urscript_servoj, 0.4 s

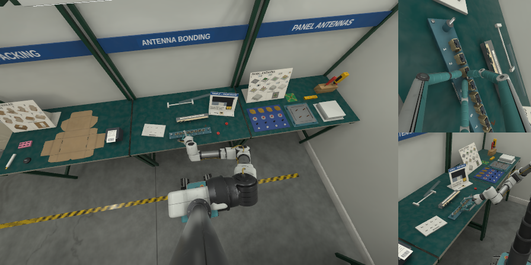R joints 37 27 -90 107 -10 -71 143, 547 40 39, 72 16 -68, 52 -77 37, 14, tips 0 -14 199, 11 6 199, -12 7 199. Torso joints 458. Base. Camera 37 -15 1161, 41 -6 -91, -16 -99 0
servoj([0.6441, 0.4783, -1.5647, 1.8738, -0.1807, -1.2373, 2.4885])
rq_move(234)
set_thumb([0.000, -0.014, 0.199])
set_index([0.011, 0.006, 0.199])
set_middle([-0.012, 0.007, 0.199])
set_torso([0.458])
set_base([0.000, 0.000, 0.0000])

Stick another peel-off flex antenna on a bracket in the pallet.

servoj([0.6405, 0.4888, -1.5577, 1.9058, -0.1979, -1.2529, 2.4864])
rq_move(233)
set_index([0.011, 0.007, 0.199])
